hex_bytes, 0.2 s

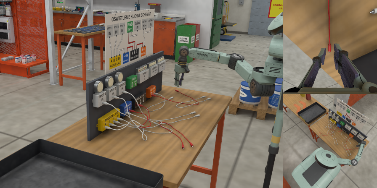R 296 661 2195, -7 99 10, -86 -1 -50, 22. Base. Camera 729, 1 32 95, 100 -3 0

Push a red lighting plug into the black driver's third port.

8297EF93181D7F37C5D12800800800
